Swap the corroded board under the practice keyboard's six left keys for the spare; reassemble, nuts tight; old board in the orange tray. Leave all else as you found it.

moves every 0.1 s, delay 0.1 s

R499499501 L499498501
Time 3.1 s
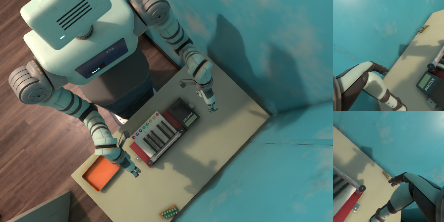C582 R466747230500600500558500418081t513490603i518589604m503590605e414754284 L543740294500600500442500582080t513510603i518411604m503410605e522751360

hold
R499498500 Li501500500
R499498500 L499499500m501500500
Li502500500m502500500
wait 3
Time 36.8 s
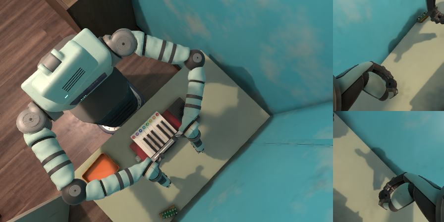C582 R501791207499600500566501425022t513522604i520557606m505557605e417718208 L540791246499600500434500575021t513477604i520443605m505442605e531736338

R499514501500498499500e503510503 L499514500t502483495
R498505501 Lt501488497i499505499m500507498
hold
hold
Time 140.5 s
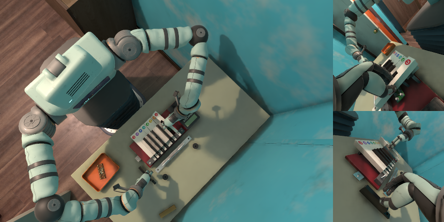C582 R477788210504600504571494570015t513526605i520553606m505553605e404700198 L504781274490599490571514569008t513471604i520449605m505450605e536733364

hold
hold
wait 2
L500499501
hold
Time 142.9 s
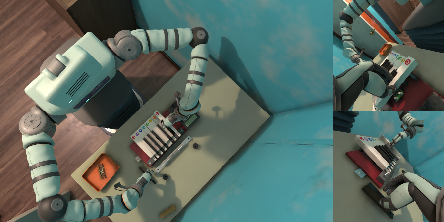C582 R478792210504600504572495569018t513524605i520554606m505554605e405703198 L504783274493599492576510564008t513471604i520450605m506451605e536734362

R499504501
R499501501 L499498501
hold
hold
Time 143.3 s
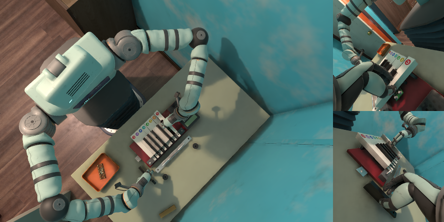C582 R478794210504600504572495569018t513524605i520554606m505555605e406704197 L505783274495600492577509563008t513471604i520450605m506451605e536734362

hold
L499498500501500501500
L499498501501499501500
L499501501
L499504501
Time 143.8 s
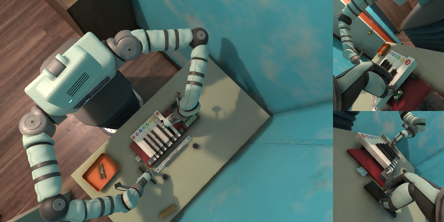C582 R478794210504600504572495569018t513524605i520554606m505555605e406704197 L505783274494600492577510564008t513471604i520450605m506451605e536734362

L499506500
L498506500
L498506501
L499505501
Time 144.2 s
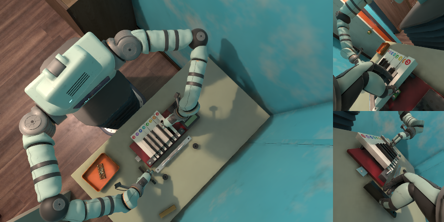C582 R478794210504600504572495569018t513524605i520554606m505555605e406704197 L504786274494600492577510564008t513471604i520450605m506451605e536736362

R499499501 L500504500
L500503500
Le501498498
L499500501500499500500
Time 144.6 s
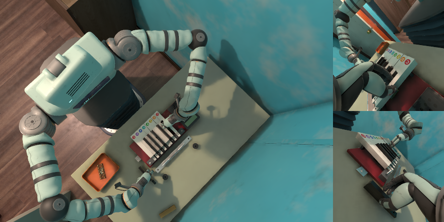C582 R478794210504600504572495569018t513524605i520554606m505555605e406704197 L504788274494600492577510564008t513471604i520450605m506451605e535737362

hold
L499499501
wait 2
Rt500505500i500493500m500495500 Lt501492498i500503499m500505498
Lt501500500i500501500m500501500
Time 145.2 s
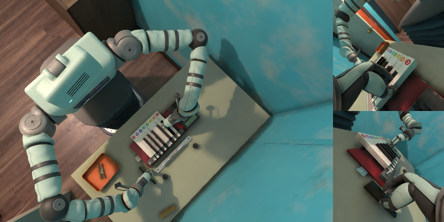C582 R478794210504600504572495569018t513524605i520554606m505555605e406704197 L504789274494600492576510564008t513471604i520450605m506451605e536736362

Rt500505500i500492499m500495500 Lt500501500i500499500m500499500
Rt500505500i500492499m500495500 Lt499501500i500498500m500498500
Rt499500500i500498499m500495500 Lt499501500i500497500m500497500
Rt500502499i499497499m500498499
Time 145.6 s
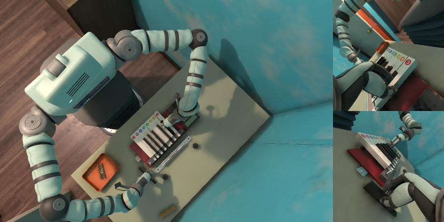C582 R478794210504600504572495569008t513528605i521548606m505549606e406704197 L504789274494600492576510564011t513473605i520448605m506450605e536736362

Rt501509497i498495498m500498498 Li500499500m500498500
Rt501516495i498493498m500496498 L499499500i500502500
Rt502520493i498491497m499493497
Rt502518493i498490496 Lm500498501
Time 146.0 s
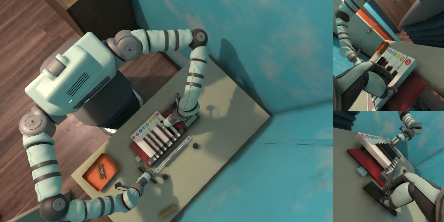C582 R478794210504600504572495569007t513528605i520547606m506548605e406704197 L505789274494600492576510564013t513474605i520447605m506449605e536736362

R499495500t502517494m499492496 L499492500
R499488500 L499480500500499500500m500497501
R500477503 L503474500500495499500m500499500
R502465508 L510476500501488499500t500501499i500499500m500499499
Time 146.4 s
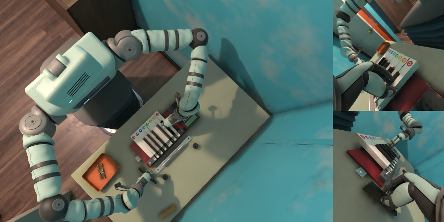C582 R478791210504600504572495569006t512529605i520546606m505548605e405700198 L505784274494600492575510566014t513474605i520448605m506447606e536732363

R506462515 L519482501502483500500t500501500
R512467525 L528488500502482500500i500498501
R517478535 L532493499502482499500
R520488543 L533496499502481499500i500499500
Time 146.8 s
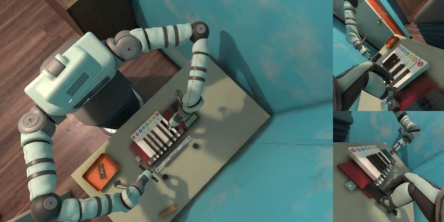C582 R481778216504600503572495569006t512529605i520546606m505548605e405692201 L513777274496600494559507580015t513475604i520447605m506446605e536727366

R522495547500499500500 L534498499502481499500
R523497549 L533499500502482499500
R523498549 L532499500502482499500
R522498549 L531500499502481499500
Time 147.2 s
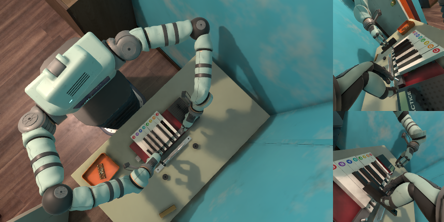C582 R492775239503600503571495570006t512529605i520546606m505548605e420687212 L530777273498600497531504595016t513475605i520446605m506446605e535724369

R521499547 L525502499502482499500
R520499544 L518504499502482499500
R516500537 L510503499502486499500
R512501530 L502500500501493499500
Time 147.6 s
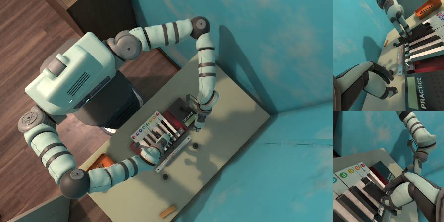C582 R502775259503600503571496570006t512529605i520546606m505548605e432686224 L541779273499600500505500600016t513475605i520446605m506446605e535723368

R509503522
R505506514 L498498500
R502506507
R500503502
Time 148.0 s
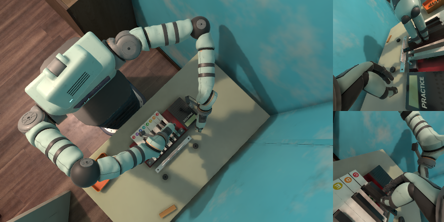C582 R506778268503600503571495570006t512529605i520546606m505548605e437688228 L541779273500600500501500600016t513475605i520446605m506446605e535723368

hold
hold
hold
hold
hold
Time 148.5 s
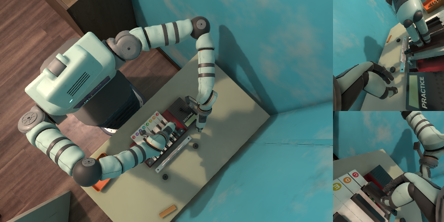C582 R506778268504600504571495570006t512529605i520546606m505548605e437689228 L541779273500600500501500600016t513475605i520446605m506446605e535723368

R498498499
hold
L498498500
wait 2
Rt504517494
Ri498492497
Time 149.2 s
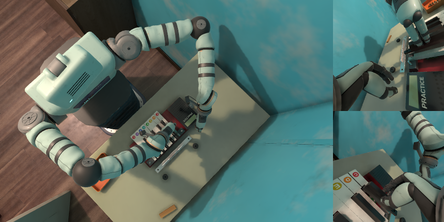C582 R506778268504600504571495570006t512529605i520546606m505548605e437689228 L541779273500600500501500600016t513475605i520446605m506446605e535723368

hold
Rt503517494
Rt502517494
Rt501517494
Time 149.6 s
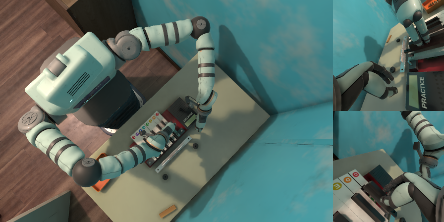C582 R506778268504600504571495570006t513529605i520547606m505548605e437689228 L541779273500600500501500600016t513475605i520446605m506446605e535723368

hold
hold
hold
R499502500501502500500
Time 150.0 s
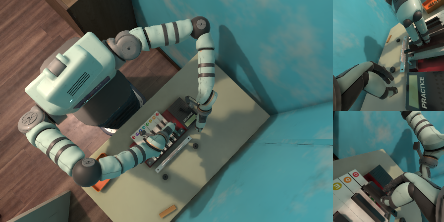C582 R506778268504600504571495570006t513529605i520547606m505548605e437689228 L541779273500600500501500600016t513475605i520446605m506446605e535723368

R499504500501503500500
hold
R498500500500501500500
hold
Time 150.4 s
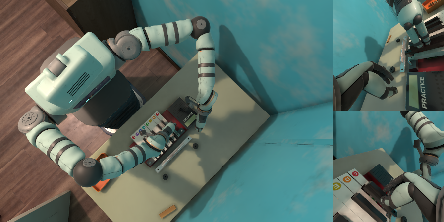C582 R506780267503600504573495568006t513529605i520547606m505548605e437690228 L541779273500600500501500600016t513475605i520446605m506446605e535723368

hold
R499498500501501500500
hold
R498500500
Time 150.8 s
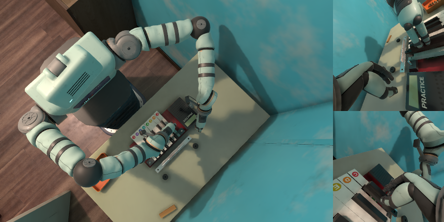C582 R506780267503600505574494567006t513529605i520547606m505548605e437690228 L541779273500600500501500600016t513475605i520446605m506446605e535723368

R498502501
R498505501
R498507501
R498507500
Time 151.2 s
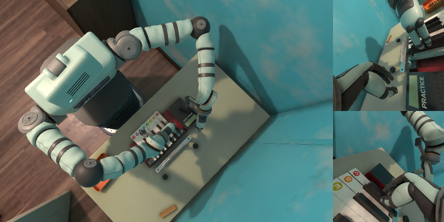C582 R506782268503600505574494567006t513529605i520547606m505548605e437691227 L541779273500600500501500600016t513475605i520446605m506446605e535723368

R498505500
R499504500
R500502499
R499501499
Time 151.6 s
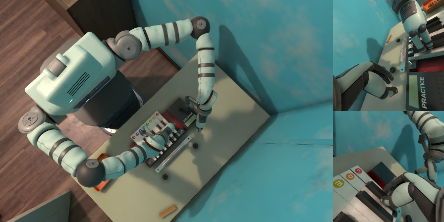C582 R506785268503600505574494567006t513529605i520547606m505548605e438694227 L541779273500600500501500600016t513475605i520446605m506446605e535723368

R498500500
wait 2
R499499500t502513496i499494498m500494497 Lt500499500i500502500m500502500
Rt501504499i500498499m500498499 Lt500495499i500501500m499501500
Rt500499500i500501500m500501500 Lt500499500m500501500
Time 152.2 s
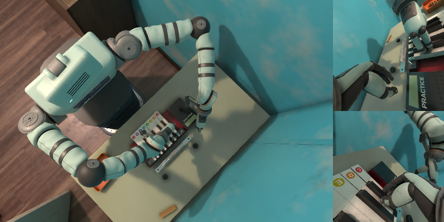C582 R506786268503600505574494567006t513529605i520547606m505548605e438694227 L541779273500600500501500600015t513475605i520447605m506447605e535723368

Rt500499500i500501500m500501500 Li500501500
Rt500498500i499502500m500502500
Rt500497500i499502500m500502500
Rt500496500i499503500m500503500
Rt500495500
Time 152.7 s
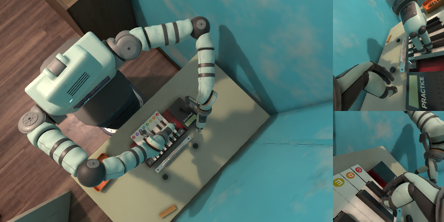C582 R506786268503600505574494567012t513526604i519551606m505551605e438694227 L541779273500600500501500600013t513473605i520448605m506447605e535723368

Ri500502500
Rt500496500
R498497500
R498489499501503500500
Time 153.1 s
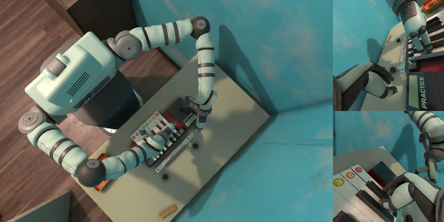C582 R506786268503600505574494567017t513523604i519552606m506553606e438694227 L541779273500600500501500600013t513474605i520448605m506447605e535723368

R498481497501506500500t500501500i500502499 L498498499500499500500
R497481492502511500500t500503500i500501499 L495495494499493502500
R497485486503516500500 L491492488498486504500
R497490480503518501500t500503500i501500500 L486492480498483505500
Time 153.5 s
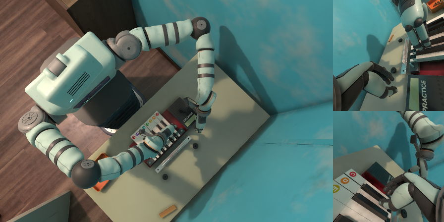C582 R505779265504600507582493557017t513524604i519553605m506553606e436689227 L540778271498600499494501600013t513474605i520448605m506447605e536723368

R496494478503517501500 L482494474498482505500
R496496479503517500500t500501500 L480497471498482505500
R496496479503518500500 L479499471497482505500
R496496479503518501500 L480502472497482505500
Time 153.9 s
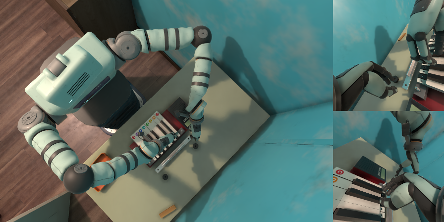C582 R504777256505599511594491532015t513526604i520553605m506553606e432685224 L532777260491599495467502594013t513474605i520448605m506447605e537725359

R496497479502518501500 L481507474498482506500
R496498479502518501500 L483514477497482506500
R496499479503518501500 L486521481497482505500
R496499479503517501500 L491525489498484504500
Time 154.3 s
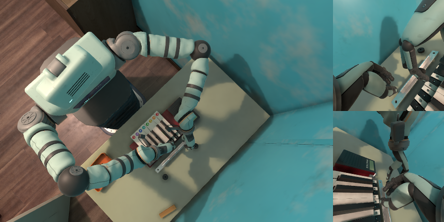C582 R503777245507599514600492501015t513526604i520553605m506553606e428682222 L524783248484598487440501580013t513474605i520448605m506447605e537734344

R497499479502517500500e499498501 L495524496498487503500e496517490
R496500479502518500500e501499502 L498514499499492502500
R496502480503518501500 L498504500
R496504480503517501500
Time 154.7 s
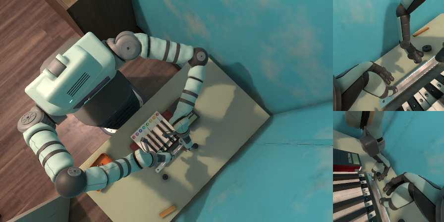C582 R502777237510598516597493478015t513526604i520553605m506553606e427681222 L523790246482597483430500572013t513474605i520448605m506447605e536738342

R496505480502517500500e500506495
R496508481502518500500e500510492 L499499500
R497511483503518501500e501515490
R497514486503518501500e502519489
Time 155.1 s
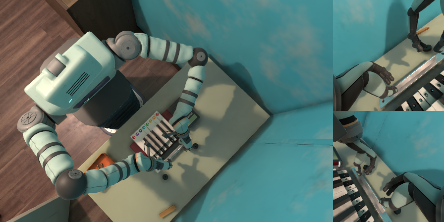C582 R501781228514598517588496452015t513526604i520553605m506553606e427683220 L523791246483597483430500572013t513474605i520448605m506447605e536738342

R497516488502517501500e503519491
R498517493502515500500e504522492
R498516498502513500500e504522492 L499498501
R499509500501508500500e501516493
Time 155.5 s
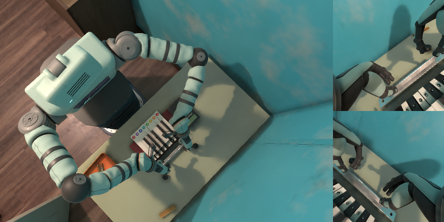C582 R501788224517597517573499432015t513526604i520553605m506553606e428691216 L523791246483597483431500572013t513474605i520448605m506447605e536738342

R499503500e499511494
Re497508494
R498499501500500500500
Re498508495
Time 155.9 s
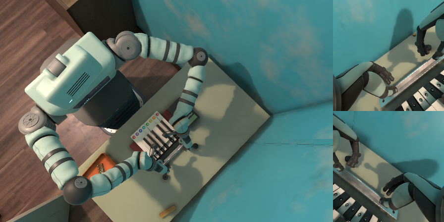C582 R501791224517597517570500429015t513526604i520553605m506553606e427696213 L523791246483597483431500572013t513474605i520448605m506447605e536738342

hold
hold
hold
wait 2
Re498506496
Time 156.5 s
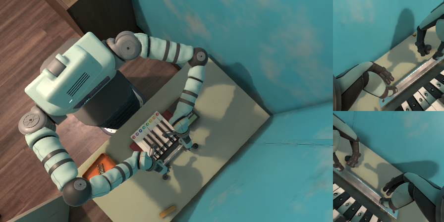C582 R501791224517597517570500429015t513526604i520553605m506553606e426697212 L523791246483597483431500572013t513474605i520448605m506447605e536738342

Re491516487
Re485528480
R499499500e483535479
Re482539481
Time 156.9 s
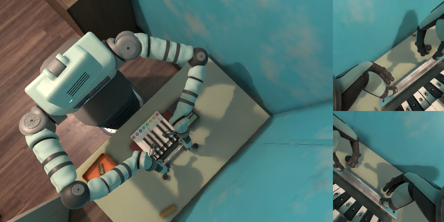C582 R501791224517597517570500429015t513526604i520553605m506553606e421707205 L523791246483597483431500572013t513474605i520448605m506447605e536738342

Re483541485
Re484541489
Re486540492
R499499500e492527496
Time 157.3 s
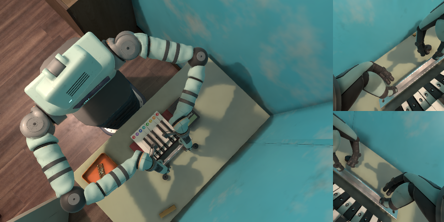C582 R501790224517597517570500429015t513526604i520553605m506553606e415720200 L523791246483597483431500572013t513474605i520448605m506447605e536738342

Re497511499
hold
hold
hold
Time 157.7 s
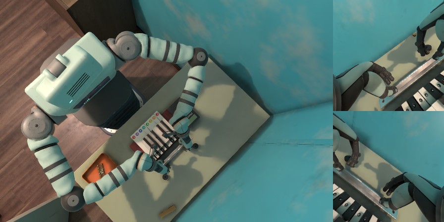C582 R501791224517597517570500429015t513526604i520553605m506553606e413727199 L523791246483597483431500572013t513474605i520448605m506447605e536738342

R499502500 L500502500
R500505500500500499500 L500505499
R500507501 L499507500
R499508501 L499507500
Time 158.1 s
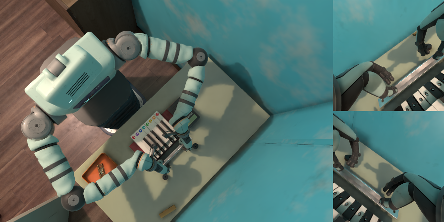C582 R501792224518597517570500429015t513526604i520553605m506553606e413728199 L523792246483597483431500572013t513474605i520448605m506447605e536739342

R499506501 L499506500
R499504500 L499505501
R499502500
hold
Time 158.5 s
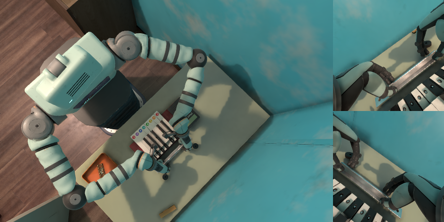C582 R501796224518597517570500429015t513526604i520553605m506553606e413731200 L523796246483597484431500572013t513474605i520448605m506447605e535741342

hold
Rt500502500i500497500m500497500 Lt500497500i500502500m500502500
Rt500504500i500495500m500494500 Lt500495500i500504500m500504500
Rt500504500i500495500 Lt500495500i500504500m500504500
Rt500504500i500494500m500494500 Lt500495500i500504500m500504500
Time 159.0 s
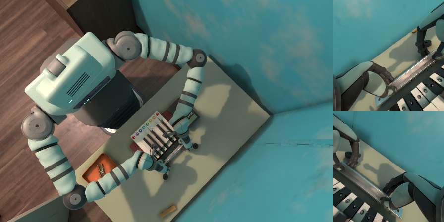C582 R501796224518597517570500429009t513528604i520550605m506549606e413731200 L523796246483597483431500572007t513470605i520451605m506450605e535741342

Rt500504500i500494500m500494500 Lt500495500i500505500m500504500
Rt500504500i500494500 Lt500495500i500505500m500504500
Rt500501500i499497500m500498499 Lt500500499i500500499m500505500
Rt500506498i499498499m499497498 Lt500495498i499502499m499501499
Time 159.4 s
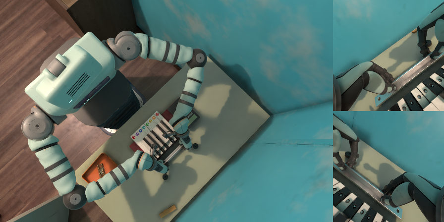C582 R501796224518597517570500429002t513530605i521545606m506544606e413731200 L524796246483597483431500572001t513468605i520454606m506454605e535741342

Rt501511495i498496497m499495496 L499499500t501489496i499504498m499502498
Rt501515494i499496497m499494496 Lt502484494i499506498m499504497
R499498500t501514495i499495497 L499497500
R499492500i498493497m500493497 L499492501t501486495i498507498
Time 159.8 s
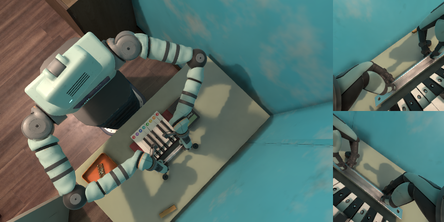C582 R501796224518597517570500429000t513532604i520544605m505544605e413731200 L523796246483597483431500572000t513466604i520454605m505454605e535741342

R499484501 L499485501i498507497m500506497
R497474502 L498475502t501487495
R496466504 L496466504
R491464508 L490463509
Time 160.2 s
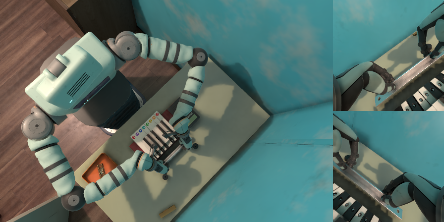C582 R501788224518597517570500429000t513532604i519544605m506544605e412725198 L523788246483597483430500572000t513466604i520454605m506454605e536736343

R485467514e496477498 L485467514
R482479517 L482480517500500500500
R482493518 L482493517
R486501514 L486502514
